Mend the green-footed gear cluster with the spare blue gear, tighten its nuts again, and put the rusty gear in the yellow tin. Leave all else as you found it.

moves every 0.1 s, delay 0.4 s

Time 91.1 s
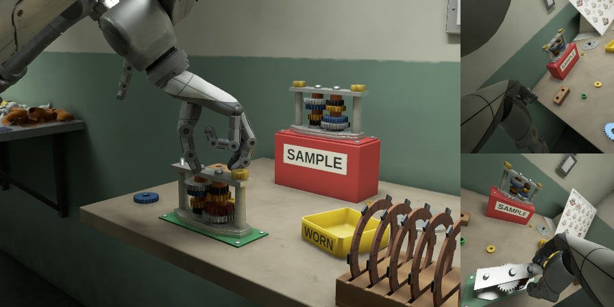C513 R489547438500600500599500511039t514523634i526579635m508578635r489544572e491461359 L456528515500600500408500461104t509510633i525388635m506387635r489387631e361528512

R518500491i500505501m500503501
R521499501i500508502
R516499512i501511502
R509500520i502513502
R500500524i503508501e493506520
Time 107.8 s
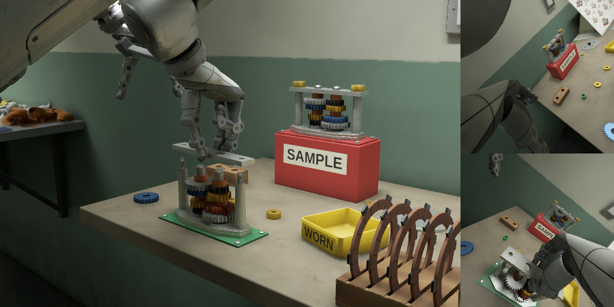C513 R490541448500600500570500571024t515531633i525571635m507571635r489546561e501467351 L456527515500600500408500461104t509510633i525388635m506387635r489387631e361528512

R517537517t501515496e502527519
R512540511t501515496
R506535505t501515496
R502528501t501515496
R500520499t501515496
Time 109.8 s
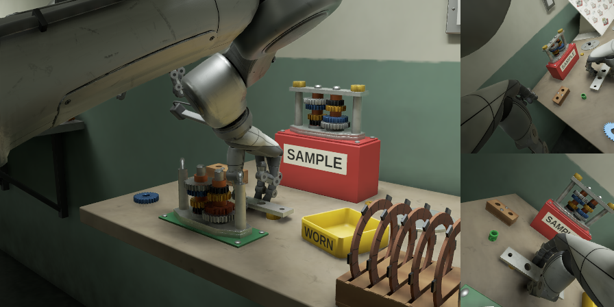C513 R506569464500600500570500571036t514525634i525576635m507577635r489546563e504488365 L456527515500600500408500461104t509510633i525388635m506387635r489387631e361528512

R478454484t500503500m500499500
R469462478t500506499i500496499m500497499r500500499
R463476473t500501500i500499500m500499500r499500500
R465496474t500499500m500499500r500500501e492481492
R472513480m500500501r500500501
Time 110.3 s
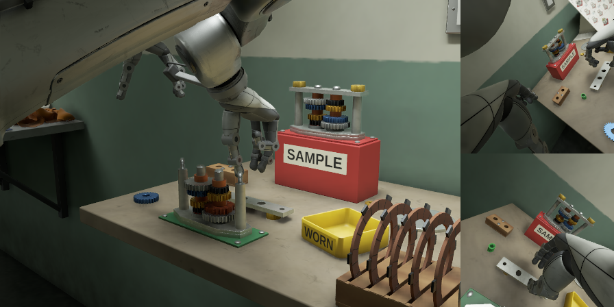C513 R502549461500600500570500571031t515528634i525575635m507575635r489544571e502475359 L456527515500600500408500461104t509510633i525388635m506387635r489387631e361528512

R484523489
R494524495t500499500
R499519498
R499512498t500502500i500498500m500498500
R499506499t501505500i500495500m500495500
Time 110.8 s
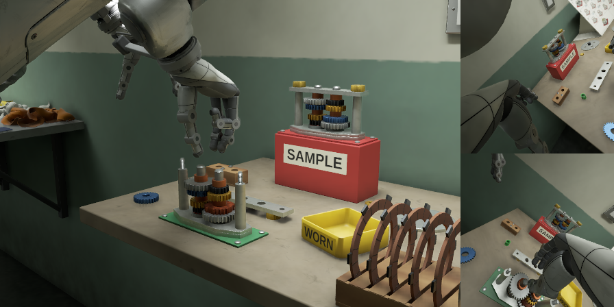C513 R485544450500600500570500571029t515529634i525574636m507574635r489544572e499466355 L456527515500600500408500461104t509510633i525388635m506387635r489387631e361528512

Ri500494500m500495500
R500500499t501504500i500495500m500496500
Rt500503499i500499499m500499499r500500499
Rt500507498i500498499m500498499r500500497
Rt501510497i499497498m500497498
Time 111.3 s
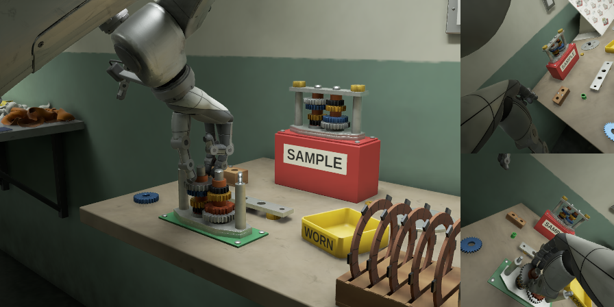C513 R485552450500600500570500571023t515531634i526571636m507570635r489544572e499469357 L456527515500600500408500461104t509510633i525388635m506387635r489387631e361528512

Rt501510497i499497499r500500497
Rt500509498i499496499m500496499r500500497
Rt500508498r500500497
Rt500508498r500500497
R500498499t500509498r500501497
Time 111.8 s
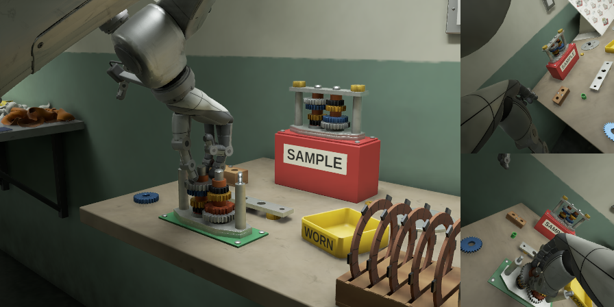C513 R485552450500600500570500571017t516534633i525567635m507567634r489544569e500469357 L456527515500600500408500461104t509510633i525388635m506387635r489387631e361528512

R499494499t500509498r500501497
R499487499t500509498r500501497
R500479499t500509497i500496499m499496498r500501497
R498473500t500509497i500495499
R490474506t500509497r500501499
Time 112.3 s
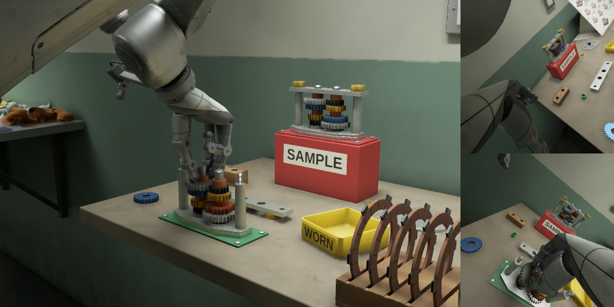C513 R485552450500600500570500571016t516535634i525567635m507566635r489544564e499469357 L456527515500600500408500461104t509510633i525388635m506387635r489387631e361528512

R480480514t500509498m500496499r500501499
R470493523t500509498
R465505529t500509498
R467521526t500509498e476511536
R473534520t500509497e480516533
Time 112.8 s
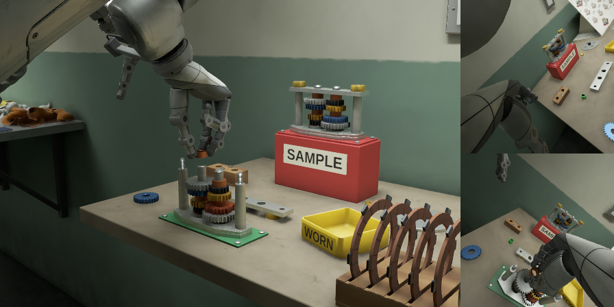C513 R483541451500600500570500571015t516535633i526567635m506566634r489546561e497465355 L456527515500600500408500461104t509510633i525388635m506387635r489387631e361528512

R482543513t500509497e487521528
R488547508t500509497m500495498e497530524
R494542503t500509498e506534517
R497533501t500509498e505527512
R499522499t500509498
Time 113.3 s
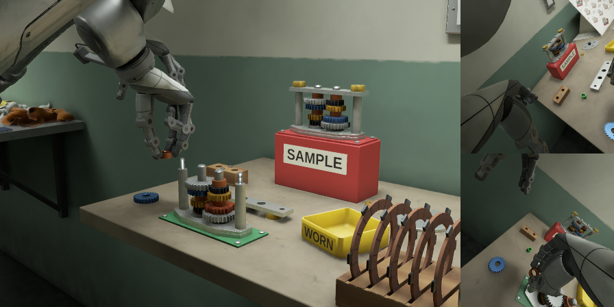C513 R466551466500600499570501571015t516535634i526566635m506566635r489546560e485471375 L456527515500600500408500461104t509510633i525388635m506387635r489387631e361528512

R499514498t500507498i499496499m500497499
Rt500502500i500499500m500499500
R500501499t500499500i500501500m500501500
hold
Ri500501500m500501500
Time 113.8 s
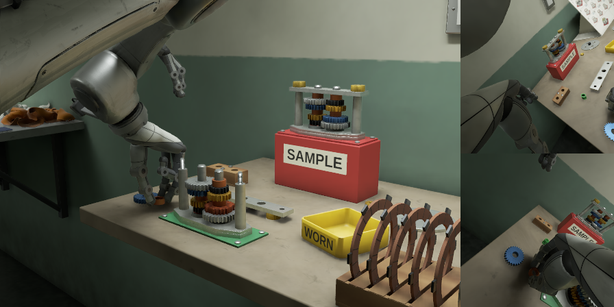C513 R464569468500600500570501571015t516535634i526566635m507566635r489546560e486482381 L456527515500600500408500461104t509510633i525388635m506387635r489387631e361528512

Rt500499500i500501500m500501500
Rt500497500i500503500m500503500
Rt499496500i500504500m500504500
Rm500504500r500499503
Rt500498500i500503500r500498506
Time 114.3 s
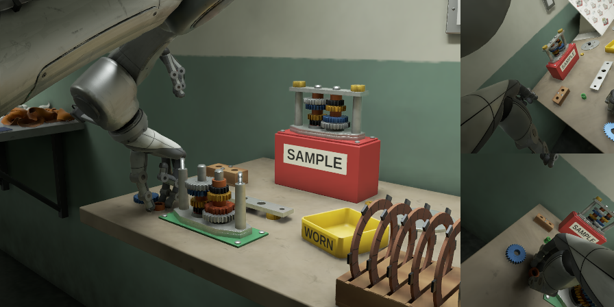C513 R464570468500600500570500571018t516533634i526568635m507568635r489546560e486482381 L456527515500600500408500461104t509510633i525388635m506387635r489387631e361528512

R499498499t500498500r500497507
R499492499m500501500r500498507
R500485498t500498500i500501500m500502500r500499505
R501473498t499495500i500504500m500505500
R502462497t499492500i500508500m500508500r500500502
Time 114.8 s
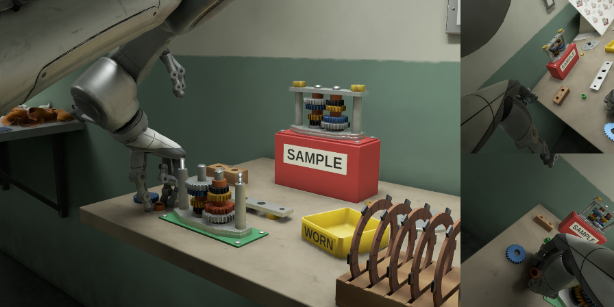C513 R464570468500600500570500571027t515529634i526573635m507573635r489545564e486482381 L456527515500600500408500461104t509510633i525388635m506387635r489387631e361528512

R505456494t498490500i500510500m500510500
R509455490t498489500i500511500m500511500
R516459485t498490500i500510500m500510500
R522466480m500506500
R528477475
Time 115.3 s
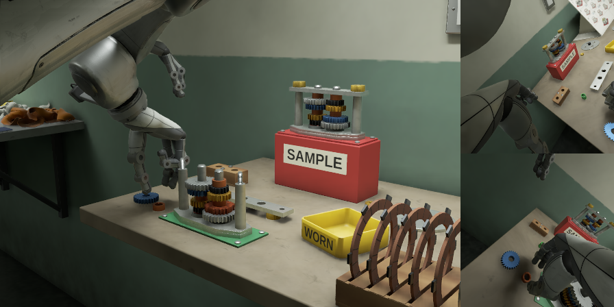C513 R464560467500600500570500571037t514524634i526577635m507578635r489543571e487477378 L456527515500600500408500461104t509510633i525388635m506387635r489387631e361528512

R532489472
R530505474
R524518478
R513527487
R504530495
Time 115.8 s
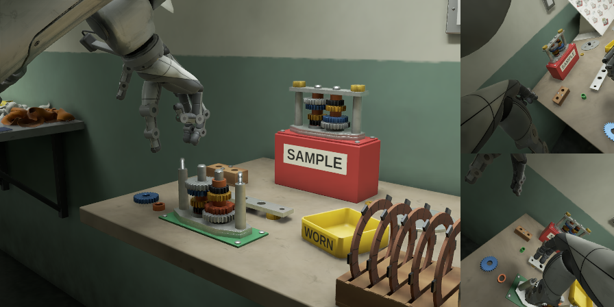C513 R476540457500600500570500571063t512511634i526590635m507590635r489543571e496467360 L456527515500600500408500461104t509510633i525388635m506387635r489387631e361528512

R499525499
R499517499t501503500i500498500m500498500
R499508499t501506500i500495500m500495500
R499503499t501506500i500495500
Rt500501500i500499500m500499500
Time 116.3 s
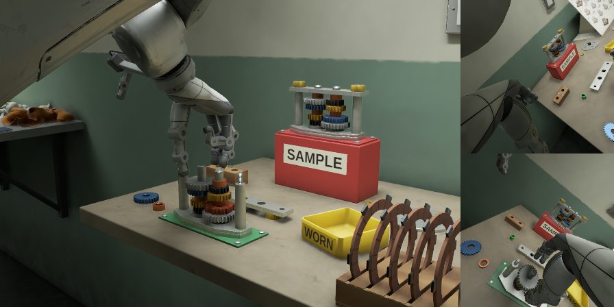C513 R485552450500600500570501571063t512511634i526591635m507590635r489543571e502473357 L456527515500600500408500461104t509510633i525388635m506387635r489387631e361528512

Rt500505500i500497500m500498500r500500499
Rt500501500i500499500m500499500r500501500
Rt501504500i500495500m500495500
Rt500499500i500495500m500495500r500500501
Rm500495500
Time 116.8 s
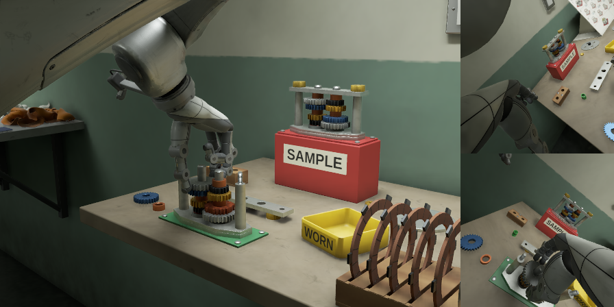C513 R485555450500600500570500571052t513517634i526585635m507586635r489543571e502474357 L456527515500600500408500461104t509510633i525388635m506387635r489387631e361528512

Rt500504500i499500500m500499500
Rt501512498i499498499m500498499r500500497
Rt502519497i499495499m500495498
Rt501518497i500492499m500493498r500500497
Rt501518497i499491499m500491498r500500497
Rt501517497r500500497
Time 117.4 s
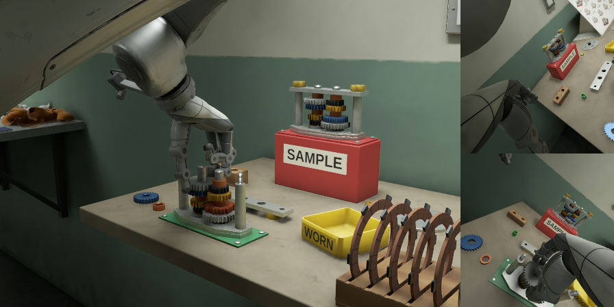C513 R485555450500600500570500571049t513517634i526582635m507582635r489543572e502474358 L456527515500600500408500461104t509510633i525388635m506387635r489387631e361528512

Rt501518497i499491499r500500497
Rt501518497r500500497
Rt501518497r500501497
R500498498t501518497r500501497
R500492498t501518497r500501497
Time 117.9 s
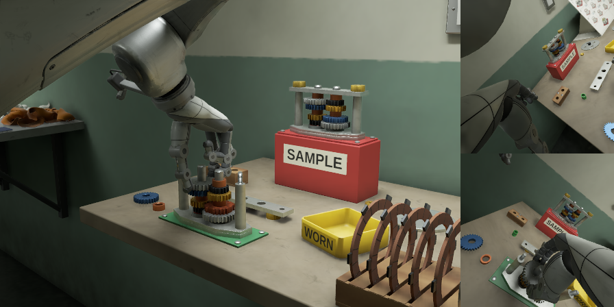C513 R485555450500600500570500571046t513520634i525582635m507582635r489544567e502474358 L456527515500600500408500461104t509510633i525388635m506387635r489387631e361528512

R499484499t501518497r500501498
R499473499t501518497
R501465499t501518497r500502499e496486492
R509469500t501518497e498490492
R518480502t501518497e504499493
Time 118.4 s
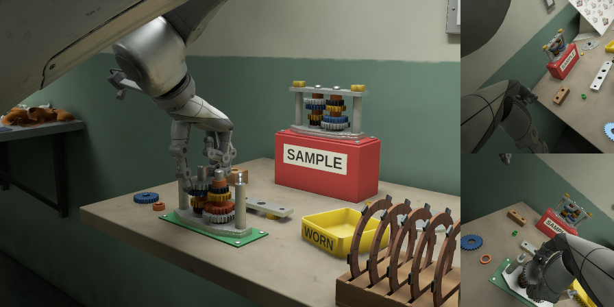C513 R485554450500600500570500571046t513520634i526582635m507582635r489545562e502473357 L456527515500600500408500461104t509510633i525388635m506387635r489387631e361528512

R531495504t501518497e510510495
R540509506t501518497e514519497
R542520506t501518497e515524499
R539526505t501518497e514526501
R533531504t501518497e512527503
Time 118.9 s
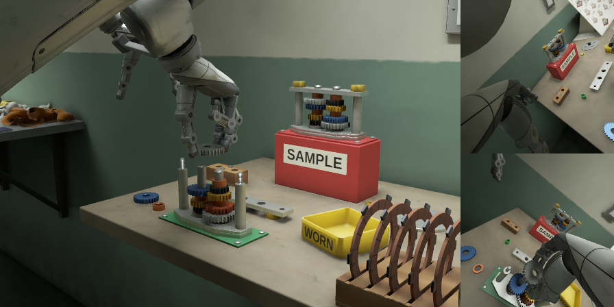C513 R490540451500600500570500571046t513520634i526582635m507582635r489547560e503470352 L456527515500600500408500461104t509510633i525388635m506387635r489387631e361528512

R527534504t500518497e510527505
R518533502t500518497e507523506
R509528500t500518497
R503520499t500518497
R499512499t500513498i499494499m500494499
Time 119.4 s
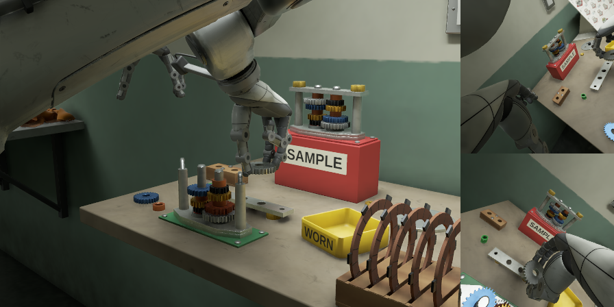C513 R511554454499600499570501571046t513520634i526582635m507582635r489547560e510484353 L456527515500600500408500461104t509510633i525388635m506387635r489387631e361528512

R498505499t500505500i500498500m500498500
Rt500499500i500501500m500501500
hold
Ri500501500m500501500
R500499499t500499500i500501500m500501500
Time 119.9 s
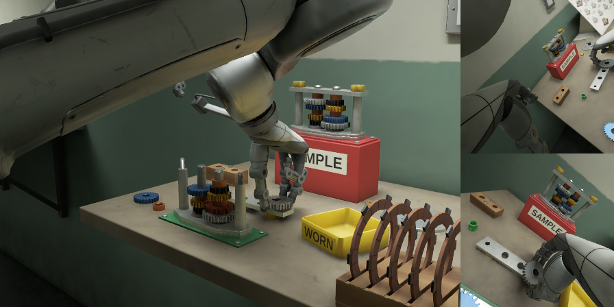C513 R515566455500600500570501571046t513520634i526582635m507582635r489547560e512489354 L456527515500600500408500461104t509510633i525388635m506387635r489387631e361528512

Rt500497500i500503500m500503500
Rt499493500i500506500m500506500r500499503
Ri500506500m500506500r500497506
Rr500497507
R499498498r500498507
R499491498
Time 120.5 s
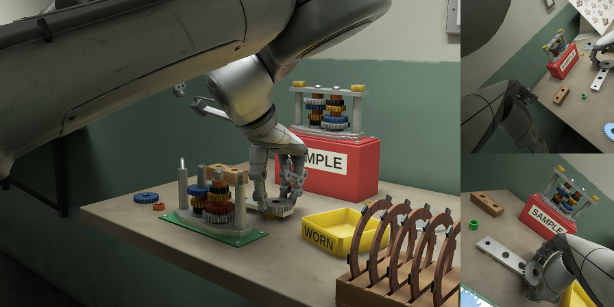C513 R515566455500600500570500571056t513515634i526586636m507587636r489547561e512489354 L456527515500600500408500461104t509510633i525388635m506387635r489387631e361528512

R499481499t500501500i500498500m500498500r500500504
R498470499t501504500i500495500m500495500r500500502
R494462498
R487458496t501504500
R480458495m500498500
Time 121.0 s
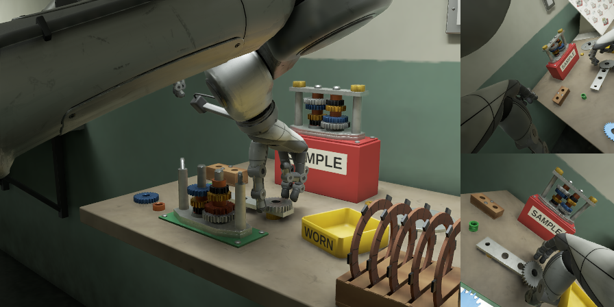C513 R515563455500600500570500571063t512511634i526590635m507590635r489543570e511487353 L456527515500600500408500461104t509510633i525388635m506387635r489387631e361528512

R470465494t500508499i499496500m500495499r500500498
R462473492t500500499i499500500m500500499r500501500
R457485491t500499500i500501500m500501500r500500501
R456497491r500500501
R462510493
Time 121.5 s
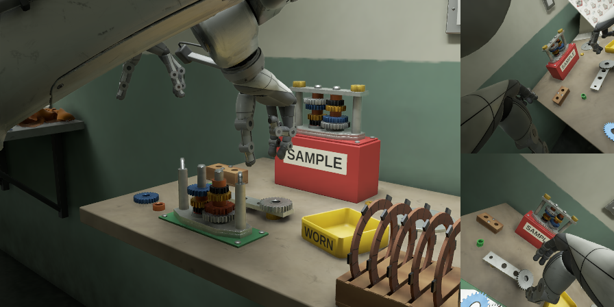C513 R506542453500600500570500571052t513517634i526585636m507584635r489543571e507476351 L456527515500600500408500461104t509510633i525388635m506387635r489387631e361528512

R472521494e492499512
R484532496
R495537498
R499532498
R500521498t500503500i500498500m500498500
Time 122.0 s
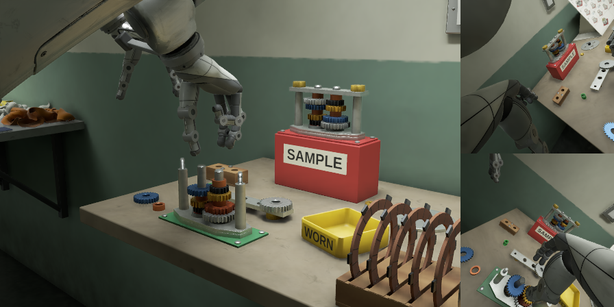C513 R486544450500600500570500571053t513516634i526585636m507585635r489544571e501469354 L456527515500600500408500461104t509510633i525388635m506387635r489387631e361528512

R499510499t501506500i500495500m500495500
R499503499i500495500m500495500
Rt500501500i500499500m500499500
Rt500505499i500497499m500498499r500500499
Rt501511498i499495499m500495499r500500497
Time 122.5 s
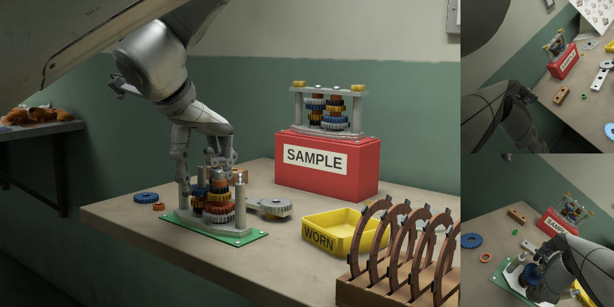C513 R485558450500600500570500571049t513518634i526584636m507583635r489544571e502475358 L456527515500600500408500461104t509510633i525388635m506387635r489387631e361528512

Rt501517497i499492499m500492498r500500497
Rt501516497i499493499r500500497
Rt501516497i500492499m500493498r500500497
Rt501517496m500492498r500500497
Rt501517496r500500497
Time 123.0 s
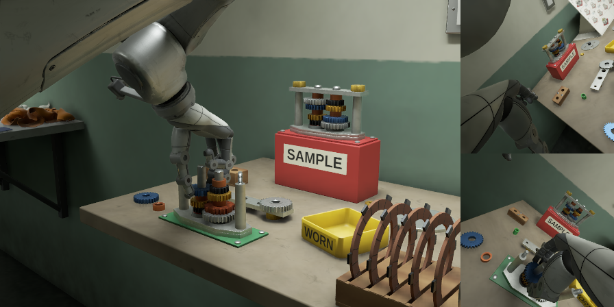C513 R485558450500600500570500571039t514523634i525579635m507579635r489544569e502475358 L456527515500600500408500461104t509510633i525388635m506387635r489387631e361528512

Rt501517496r500501497
Rt501516496r500501497
Rt501516496r500501497
R499495499t501516496
R499489499t501516496r500501498
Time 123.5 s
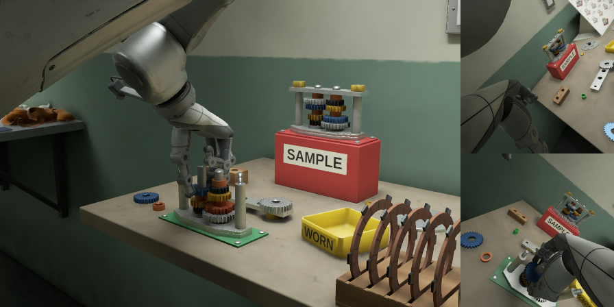C513 R485558450500600500570500571039t514524634i526578635m507578635r489544565e502475358 L456527515500600500408500461104t509510633i525388635m506387635r489387631e361528512

R499481499t501516497
R499475499t501516497r500502499
R500471499t501516497m499492498
R502471500t501516497
R510477506t501516496
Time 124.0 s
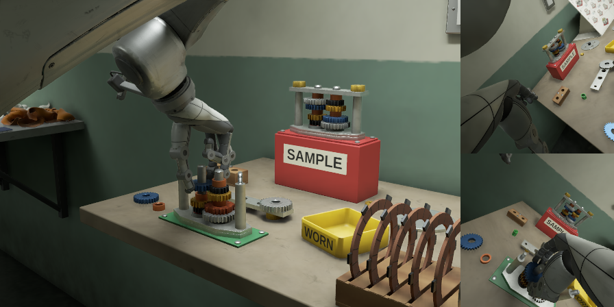C513 R485554450500600500570500571039t514524634i526578635m507579635r489546561e502473357 L456527515500600500408500461104t509510633i525388635m506387635r489387631e361528512

R521486514t501516496i499492498
R531502522t501516496
R535518525t501516497
R532533523t501516497
R525541518t501516497
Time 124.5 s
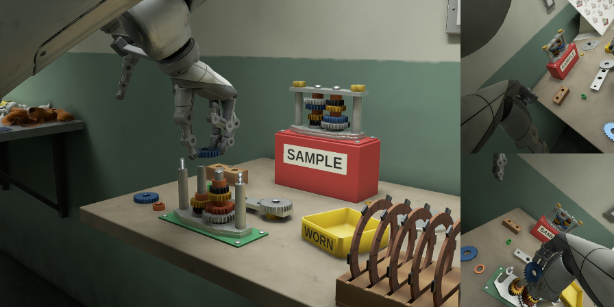C513 R489541453500600500570501571038t514524634i526579635m507578635r489547560e501470355 L456527515500600500408500461104t509510633i525388635m506387635r489387631e361528512

R515540510t501516497
R507535503t501517497
R502525500t501517497
R500514499t501513497i499494499m500494498
R499506499t500504499i500498500m500498500
